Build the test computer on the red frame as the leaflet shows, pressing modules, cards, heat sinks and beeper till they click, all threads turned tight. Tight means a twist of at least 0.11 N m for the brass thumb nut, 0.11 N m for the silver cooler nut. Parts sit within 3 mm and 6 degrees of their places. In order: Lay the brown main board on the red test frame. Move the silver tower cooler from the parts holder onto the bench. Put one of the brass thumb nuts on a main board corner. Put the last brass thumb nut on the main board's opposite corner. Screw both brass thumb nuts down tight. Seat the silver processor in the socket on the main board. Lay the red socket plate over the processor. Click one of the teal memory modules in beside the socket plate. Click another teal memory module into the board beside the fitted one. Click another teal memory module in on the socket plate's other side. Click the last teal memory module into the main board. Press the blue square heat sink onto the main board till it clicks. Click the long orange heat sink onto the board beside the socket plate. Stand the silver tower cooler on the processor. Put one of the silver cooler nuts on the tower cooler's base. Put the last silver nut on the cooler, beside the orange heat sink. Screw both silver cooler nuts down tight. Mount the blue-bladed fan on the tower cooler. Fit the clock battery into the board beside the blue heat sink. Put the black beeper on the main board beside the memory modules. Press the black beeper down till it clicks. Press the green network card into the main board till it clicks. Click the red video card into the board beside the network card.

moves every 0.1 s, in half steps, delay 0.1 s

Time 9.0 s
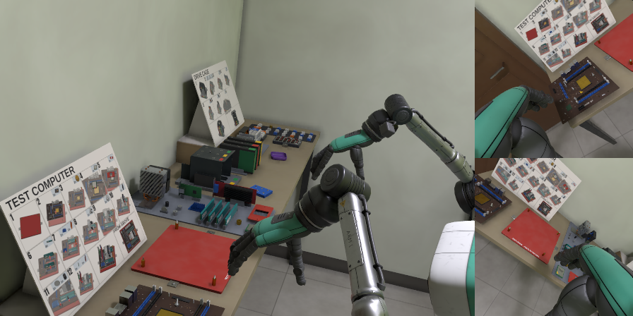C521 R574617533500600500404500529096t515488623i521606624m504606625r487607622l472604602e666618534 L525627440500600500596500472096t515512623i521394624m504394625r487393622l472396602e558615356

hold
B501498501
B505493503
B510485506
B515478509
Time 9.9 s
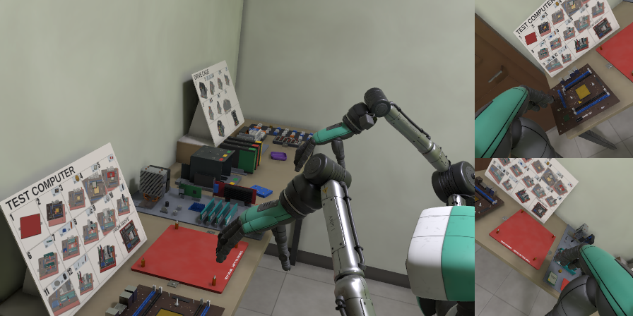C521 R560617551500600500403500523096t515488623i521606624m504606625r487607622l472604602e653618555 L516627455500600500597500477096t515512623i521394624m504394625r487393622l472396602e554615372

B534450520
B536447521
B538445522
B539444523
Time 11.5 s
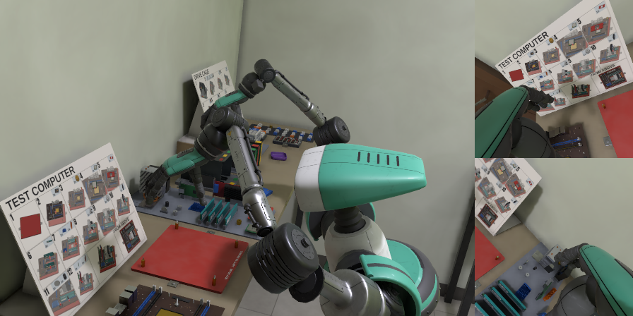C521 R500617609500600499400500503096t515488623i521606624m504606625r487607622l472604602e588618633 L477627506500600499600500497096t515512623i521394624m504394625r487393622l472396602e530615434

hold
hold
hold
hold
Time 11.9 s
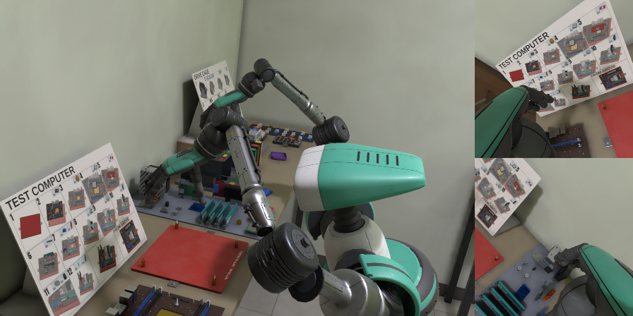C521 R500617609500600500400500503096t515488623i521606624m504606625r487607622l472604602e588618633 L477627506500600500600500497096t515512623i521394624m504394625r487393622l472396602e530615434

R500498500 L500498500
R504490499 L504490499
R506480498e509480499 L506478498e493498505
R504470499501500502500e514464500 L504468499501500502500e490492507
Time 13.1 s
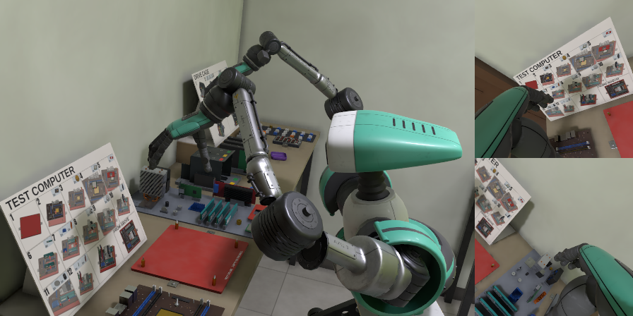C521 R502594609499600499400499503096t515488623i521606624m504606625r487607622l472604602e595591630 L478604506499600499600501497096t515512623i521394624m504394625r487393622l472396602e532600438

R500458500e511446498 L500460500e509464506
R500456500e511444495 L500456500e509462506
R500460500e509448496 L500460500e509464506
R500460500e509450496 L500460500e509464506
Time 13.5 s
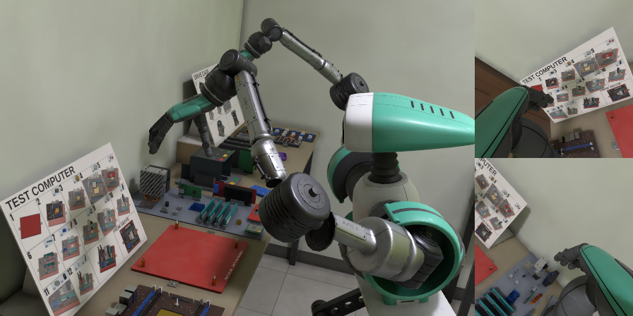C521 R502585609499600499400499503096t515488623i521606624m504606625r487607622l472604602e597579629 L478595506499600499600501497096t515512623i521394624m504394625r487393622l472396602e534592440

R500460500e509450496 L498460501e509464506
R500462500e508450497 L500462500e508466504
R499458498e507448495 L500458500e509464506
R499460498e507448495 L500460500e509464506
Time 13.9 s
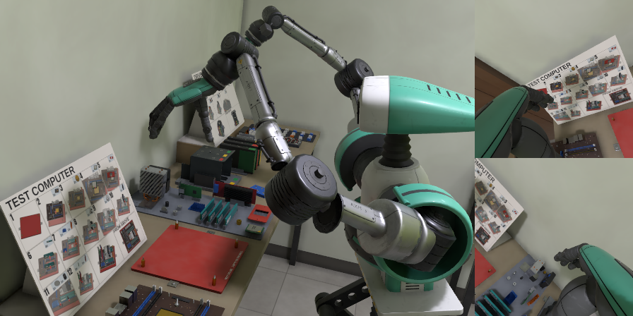C521 R501575609499600500400499503096t515488623i521606624m504606625r487607622l472604602e598568628 L478585506499600499600501497096t515512623i521394624m504394625r487393622l472396602e536584442

R500458500e504450495 L498458501e507464507
R498460501e505452497 L497462499502500499500e507466507
R497460499500500500500e504452495 L497462499e507466507
R497464499e502454496 L500464500e507468507
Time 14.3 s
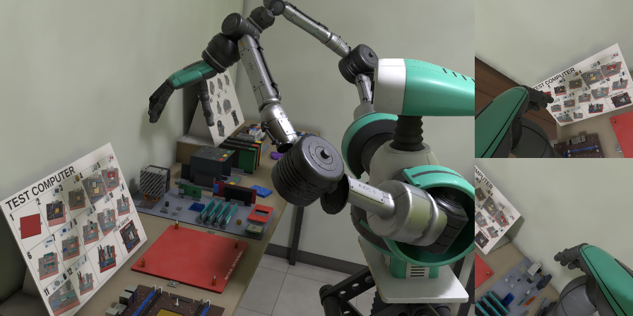C521 R501568609499600500400499503096t515488623i521606624m504606625r487607622l472604602e599557627 L478577506499600500600501497096t515512623i521394624m504394625r487393622l472396602e537576443

R500460500e502454496 L500462500e504468509
R500460500e502454496 L499460498e505468511
R500462500500500500500e502456496 L500462500e504470509
R497466499e501458497 L498466501e502472511
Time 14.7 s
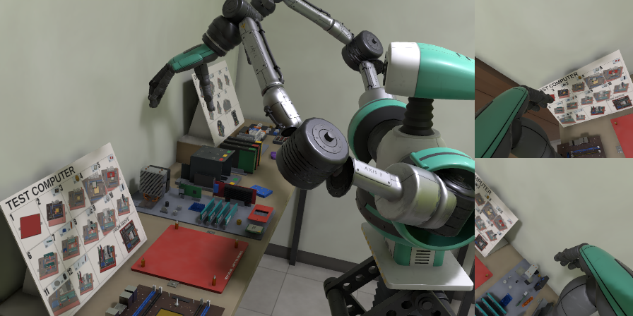C521 R501559609500600500400500503096t515488623i521606624m504606625r487607622l472604602e600547626 L478569506499600500600501497096t515512623i521394624m504394625r487393622l472396602e538569445

R497468499e502460499 L497470499e502476511
R497476499e502464503 L497478499499500498500e500482507
R498488501e499478503 L497488499e498494508
R498494501500500500500e498492501 Le497504507
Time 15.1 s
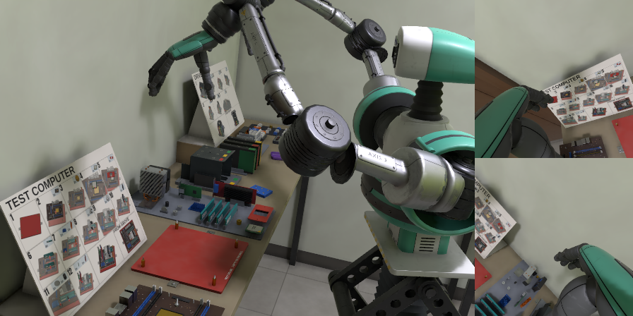C521 R500555609500600500400500503096t515488623i521606624m504606625r487607622l472604602e600539627 L477564506500600499600500497096t515512623i521394624m504394625r487393622l472396602e538565447

R500502500
hold
hold
hold
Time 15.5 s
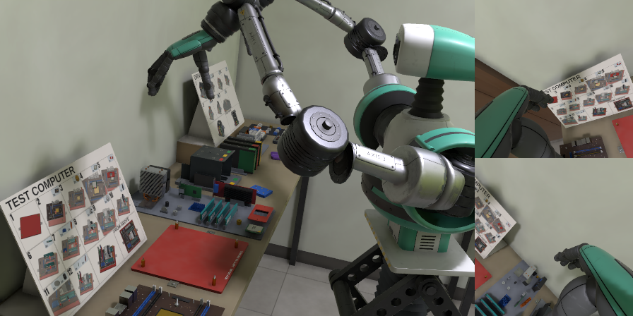C521 R500555609500600500400500503096t515488623i521606624m504606625r487607622l472604602e600540627 L477565506500600499600500497096t515512623i521394624m504394625r487393622l472396602e538566448

hold
Li499500500m500508500r500502501
Li497500500m500530494r500525500l501510505
Li495500500m501553474r501555484l504540505
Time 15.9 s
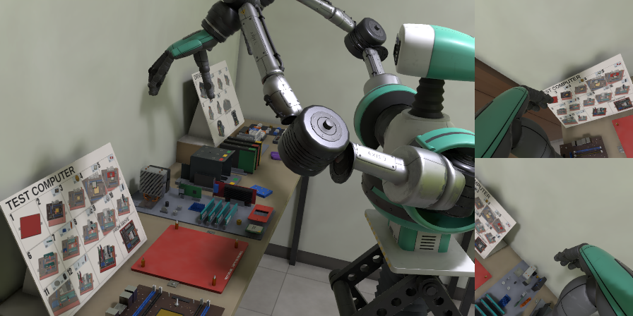C521 R500555609500600500400500503096t515488623i521606624m504606625r487607622l472604602e600540627 L477565506500600499600500497092t515512623i519394624m504416622r487410623l472402606e538566448

R500498500 Li495500500m502550454r502559458l507562483
Lm502529458r502537446l506551456
Lm501509476r501512463l503523457
Lr501501485l500502474
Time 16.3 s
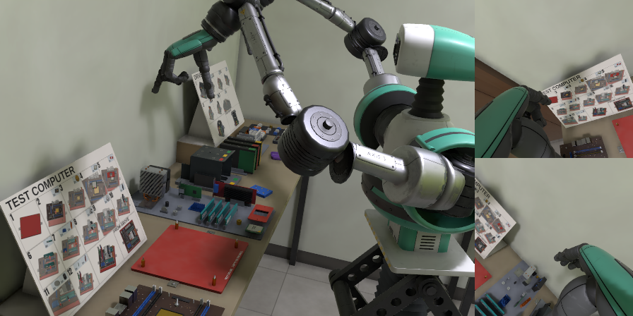C521 R500555609500600500400500503096t515488623i521606624m504606625r487607622l472604602e600540627 L477564506500600499600500497072t515512623i515395624m506456577r490460570l479462569e538566448

Lm500500498r500499497l500500494
Lm500500499r500500498l501500498
Rm500499500 Lr500500499l501500498
Ri498500500m500485500r500492501l500499501
Ri496500500m500453485r500462496l502480507
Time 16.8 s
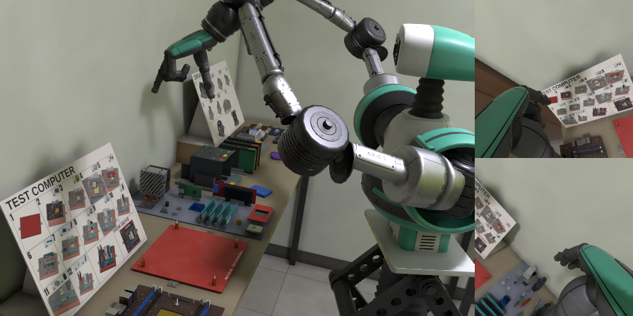C521 R500555609500600500400500503096t515488623i521606624m504602625r487605622l472604602e600540627 L477564506500600499600500497072t515512623i515395624m506456575r490460566l479462560e538566448

Ri495500500m501445465r502437471l505448498
Rm502459453r502447450l507438471
Ri498500500m502483465r502475452l505460452
Rr501496474l502487464
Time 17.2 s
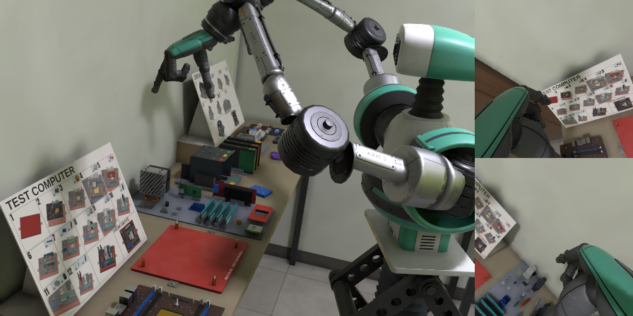C521 R500555609500600500400500503072t515488623i516604624m506545579r489540576l479538577e600540627 L477564506500600499600500497072t515512623i515395624m506456575r490460566l479462560e538566448

Rl500500483
Rr500500498
Rm500500499r500500498l500501497
hold
hold
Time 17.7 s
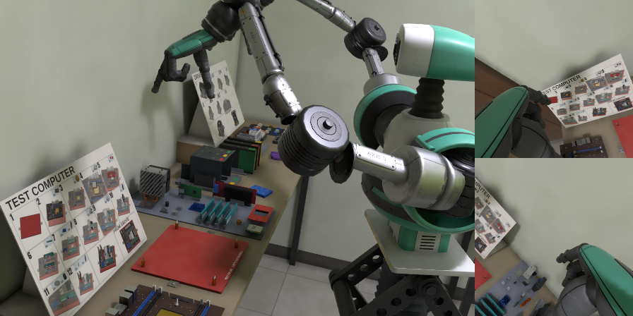C521 R500555609500600500400500503072t515488623i515606624m506543574r490540566l478539560e600540627 L477564506500600499600500497072t515512623i515395624m506456575r490460566l479462560e538566448

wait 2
R502500503500502500500
R506502513497504499500
R510504525497508499500
R514508539494512499500
R522514550493516500500e526518516
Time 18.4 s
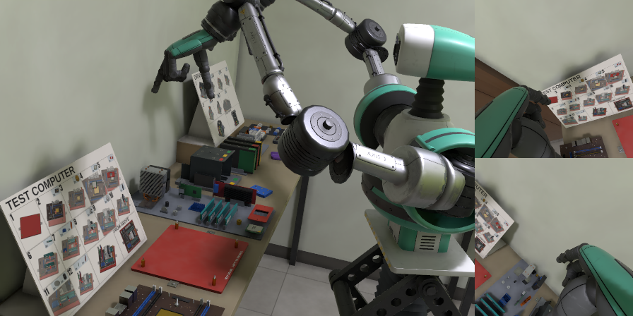C521 R502556614500600497400500509072t515488623i515606624m506543574r490540566l478539560e602542629 L477564506500600499600500497072t515512623i515395624m506456575r490460566l479462560e538566448

R526522560490520500500e531524520
R528528563487522499500e530532523
R530538565484524499500e530540526
R530548565483524497500e529548529
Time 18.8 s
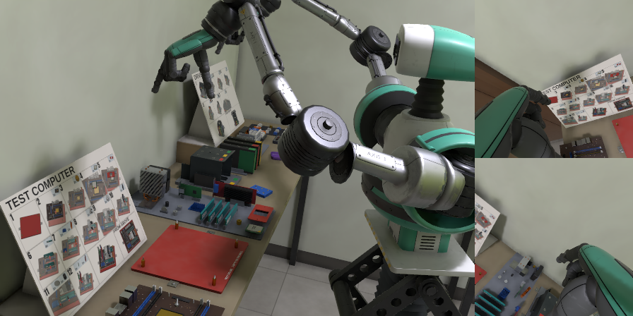C521 R508562627499599487403502525072t515488623i515606624m506543574r490540566l478539560e609549634 L477564506500600499600500497072t515512623i515395624m506456575r490460566l479462560e538566448

R528558559481524496500e526554528
R523570545479522495500e521562527
R518580529478520493500e510568525
R508584512477516491500
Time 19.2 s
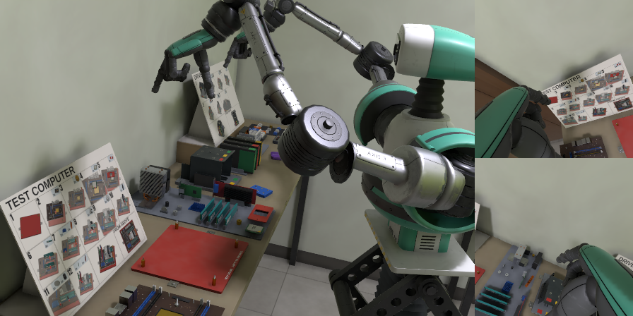C521 R513577636499596472409511540072t515488623i515606624m506543574r490540566l478539560e614563640 L477564506500600499600500497072t515512623i515395624m506456575r490460566l479462560e538566448

R496586491476512490500e488572518
R485586467478508489500e473574514
R473582443480502489500e464574508
R465574420484498491500
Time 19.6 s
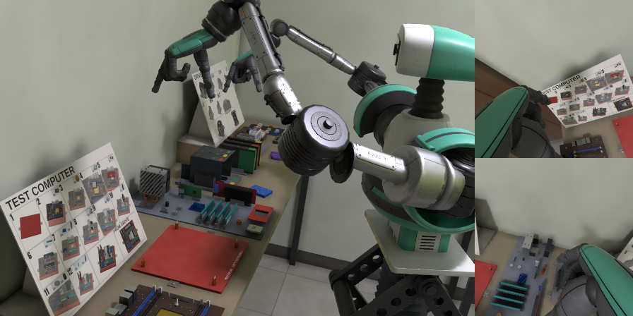C521 R510595629504590456413524542072t515488623i515606624m506543574r490540566l478539560e608579643 L477564506500600499600500497072t515512623i515395624m506456575r490460566l479462560e538566448

R460560399487494492500e433578495
R456544382491490494500e440528490
R460528370497486495500e435510486
R466520361502484496500e419514478
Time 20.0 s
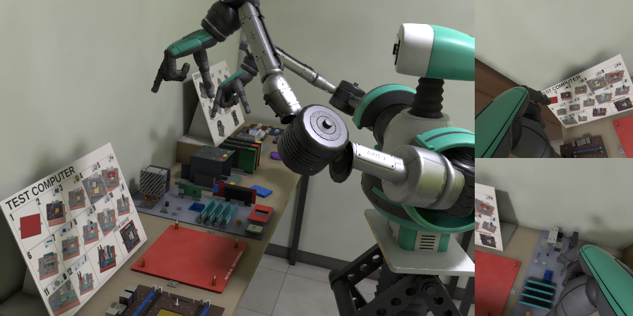C521 R502605608511586450412531535072t515488623i515606624m506543574r490540566l478539560e593590641 L477564506500600499600500497072t515512623i515395624m506456575r490460566l479462560e538566448

R471508358509484499500e415506471
R477498360514484503500e420492468
R488494368516484506500e425480464
R496488377519486506500e431470462
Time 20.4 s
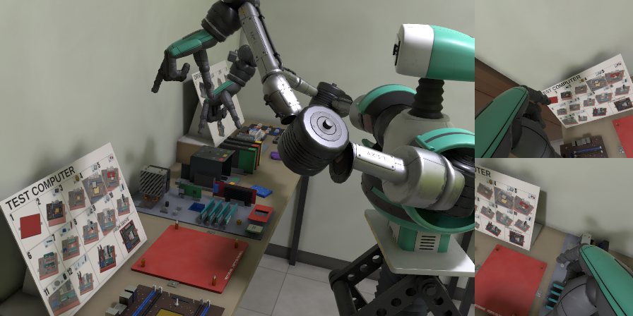C521 R497607578517590459408529527072t515488623i515606624m506543574r490540566l478539560e575589634 L477564506500600499600500497072t515512623i515395624m506456575r490460566l479462560e538566448

R504486388521486510500e436464459
R507488401522488511500e447458461
R510490416523490513500e453456459
R510490430523492513500e462452463
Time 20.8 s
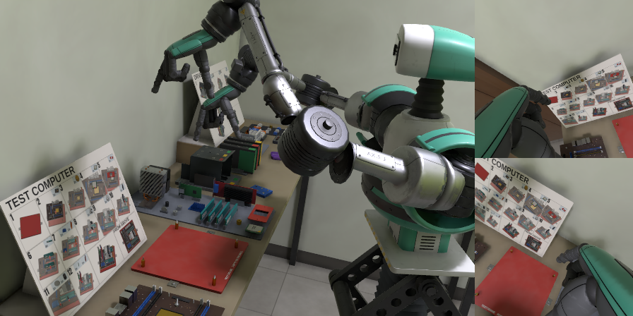C521 R497605555513596476404519522072t515488623i515606624m506543574r490540566l478539560e563581625 L477564506500600499600500497072t515512623i515395624m506456575r490460566l479461560e538566448

R511492442521492513500e469452465
R510492454519494514500e479456469
R510496464518496512500e483468475
R508494473514498510500e488470479
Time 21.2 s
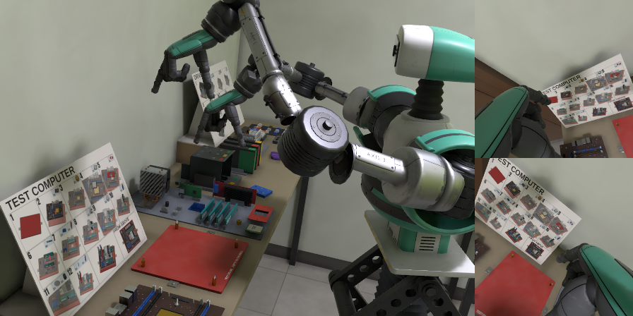C521 R499603543504600494402505518072t515488623i515606624m506543574r490540566l478539560e558571618 L477564506500600499600500497072t515512623i515395624m506456575r490460566l479462560e538566448

R506498481510498508500e492474481
R504498488508498504500
hold
hold
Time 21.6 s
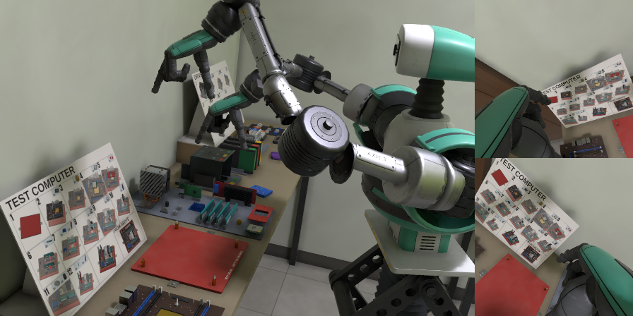C521 R499603541500600500402500517072t515488623i515606624m506543574r490540566l478539560e556568615 L477564506500600499600500497072t515512623i515395624m506456575r490460566l479462560e538566448

hold
hold
hold
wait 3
R501512487t500503501i500497501 L500514493
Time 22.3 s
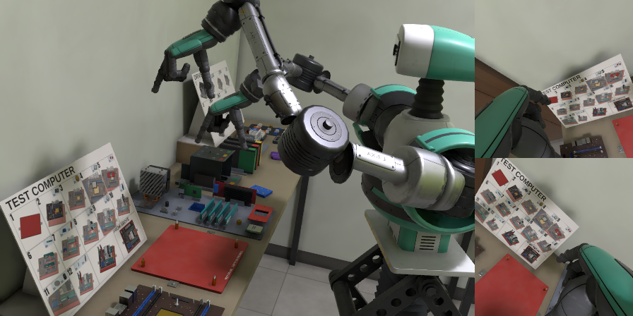C521 R499603541500600500402500517072t515488623i515606624m506543574r490540566l478539560e556568615 L477564506500600499600500497072t515512623i515395624m506456575r490460566l479461560e538566448

R500526476500502500500t500509502i500492502 L499530484500502500500
R500540461t500511501i500489501 L495550472502504499500
R499548452500502500500t500512500i500487500 L491564462502506499500
R499552450500504500500t500510500i500489500 L491578455500506500500
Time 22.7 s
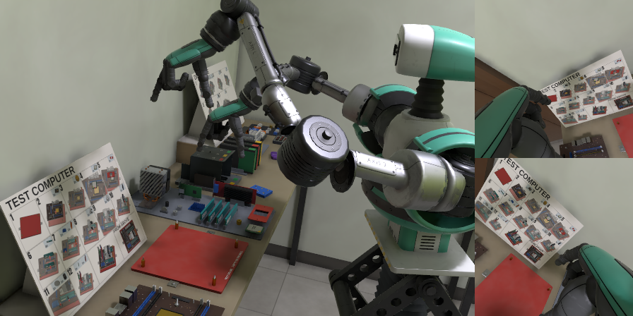C521 R499609535500600500402500518056t515498625i515595626m506543574r490540566l478539560e552570610 L476572502500600500600500495072t515512623i515395624m506456575r490460566l479462560e538574440

R501550451t500511500i500488500 L491588451500506500500
R502552453500502500500t500513500i500487500 L491592451500506500500
R501552451498502501500t500511500i500488500e476512458 L489594449500508500500e528556438
R499552452498504501500t500510500i500488500 L489594449500508500500e532548440
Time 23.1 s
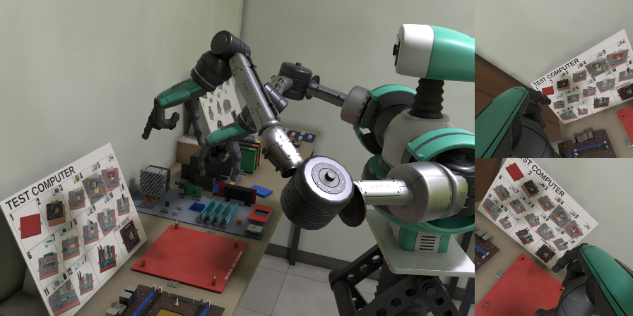C521 R499621524500600500402500521034t515512625i515579625m506543574r490540566l478539560e546574601 L474592491500600499600500490072t515512623i515395624m506456575r490460566l479462560e542587427

R499550452t500509500i500495500 L491594448502506499500
R501552451500504500500t500508500i500495500 L491596448502506499500
R501550451t501508499i501489498m500500499r500500499l501500499 L489594449500506500500
R502552453500502500500t500501500i500498500m500500501r500501500l501500500 L489594449500506500500
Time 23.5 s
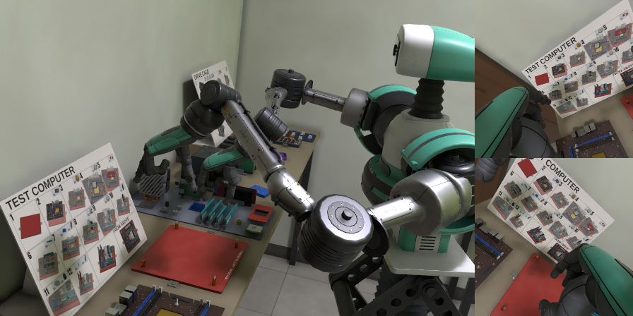C521 R499634512500600500403500524017t515524624i516568625m506543574r490540566l478539560e541578590 L472615479500600500599500484072t515512623i515395624m506456575r490460566l479462560e550598417

R500552454498502501500t500506499i500495499m500501500 L489594449500508500500
R499552452498504501500t499499500i499504501m500500501r500500501e488522447 L489594449500508500500
R501550451e491520444 L492596450501506502500
R501550451500502500500e494524448 L492596450501506502500
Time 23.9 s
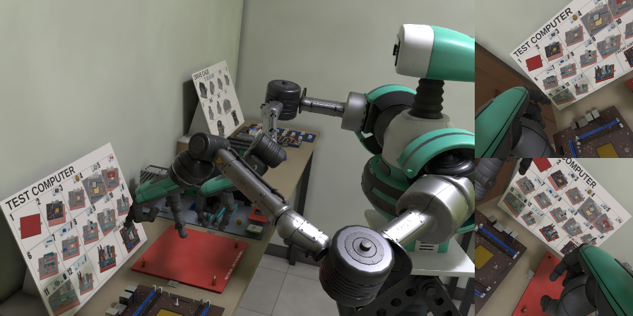C521 R499644503500600500403500526014t515526624i516567625m506544574r490540566l479539560e539584579 L470634469500600499598500479072t515512623i515395624m506456575r490460566l479462560e558605410

R501552451500504500500e497528449 L491594448500506500500
R499552452 L489594449500506500500
R499550452498502501500 L490590454500506500500
R500552454498504501500 L492580460500506500500
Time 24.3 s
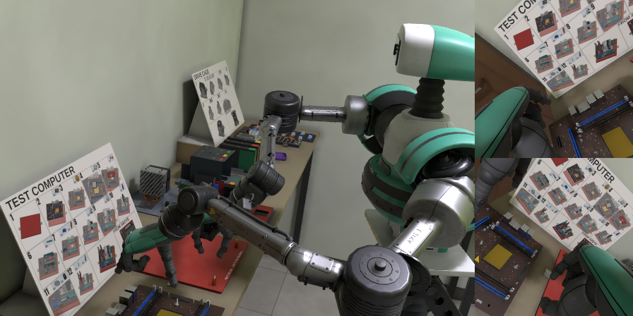C521 R499655492500600500404500527017t515524624i515569626m506543575r490540566l479539560e538590567 L468654458500600500597499475072t515512623i515395624m506456575r490460566l479462560e563610407

R501550458e510552457 L496566469501504502500
R501544473e512558472 L496552481501502502500e506508498
R501536487e510550486 L499538491
R499520496e507528495 L499518498
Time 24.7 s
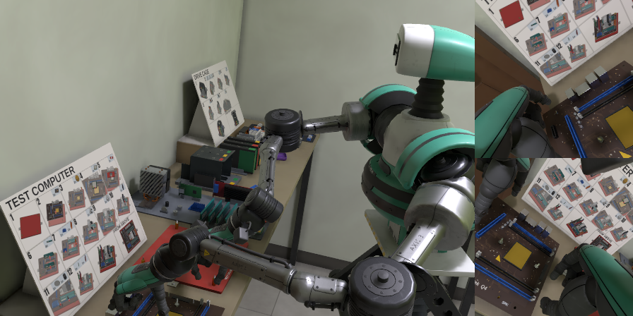C521 R499665485500600500404500529017t515524624i515569626m506543575r490540566l479539560e540601560 L467668452500600500596500472072t515512623i515395624m506456575r490460566l479462560e565612407

hold
hold
hold
hold
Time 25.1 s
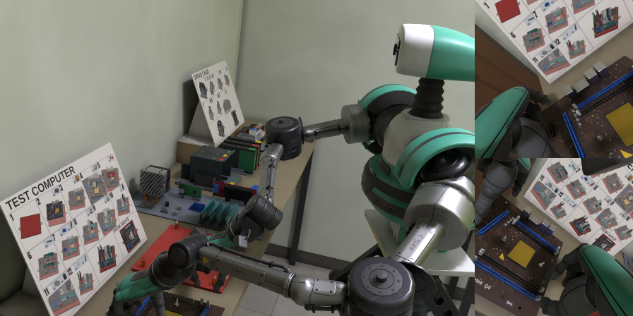C521 R499667484500600499404500529017t515524624i515569626m506543575r490540566l479539560e541602560 L467669452500600500596500472072t515512623i515395624m506456575r490460566l479462560e565612407

hold
R500516507500502500500e505520504 L502522506497502499500
R501534512e510538508 L504544509
R501542509500502500500e513544505 L505548507
R501538504e513542501 L501540502
